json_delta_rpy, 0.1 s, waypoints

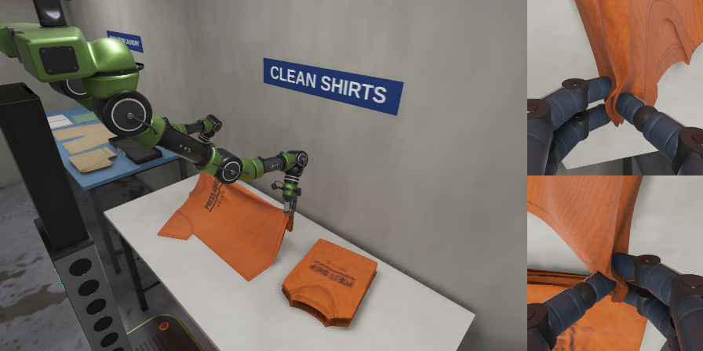R 646 -300 211, 6 3 -100, 90 42 6, 0, tips 0 -8 143, 12 5 147, -12 5 147. L 636 325 211, 6 -3 -100, -91 40 -6, 0, tips 0 8 145, 12 -10 147, -12 -8 147. Base. Camera -173 -1034 1017, 59 64 -50, 74 -68 -1

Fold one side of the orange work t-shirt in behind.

{"right": {"position": {"x": 7.8, "y": -1.4, "z": 10.2}, "rotation": {"roll": 2.1, "pitch": -4.6, "yaw": -1.1}, "thumb": {"thumb_x": 0.0, "thumb_y": 23.1, "thumb_z": -13.8}, "index": {"index_x": 0.0, "index_y": -21.3, "index_z": -11.7}, "middle": {"middle_x": 0.0, "middle_y": -21.2, "middle_z": -11.6}}, "left": {"position": {"x": 8.1, "y": 1.2, "z": 9.7}, "rotation": {"roll": -2.0, "pitch": -4.8, "yaw": 0.8}, "thumb": {"thumb_x": 0.0, "thumb_y": -27.9, "thumb_z": -16.9}, "index": {"index_x": 0.0, "index_y": 22.9, "index_z": -11.8}, "middle": {"middle_x": 0.0, "middle_y": 23.0, "middle_z": -11.7}}, "base": {"forward": 0.1, "left": -0.1, "turn_left": 0.0}}
